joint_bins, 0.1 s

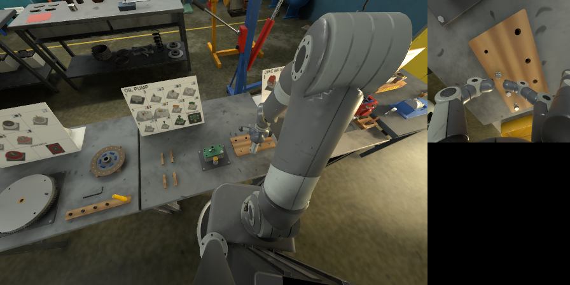R joints -8 21 -9 133 0 30 -9, 440 -2 59, 0 0 -100, 99 -11 0, 15, tips 0 -20 158, 30 125 157, 0 18 161, -30 124 157. Torso joints 759. Base. Head 8 60. Camera 6 166 791, 50 7 -87, 14 -99 0

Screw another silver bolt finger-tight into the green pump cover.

128 130 128 128 129 126 128 25 128 128 128 128 128 128 128 128 128 128 128 128 128 128 128 128 128 128
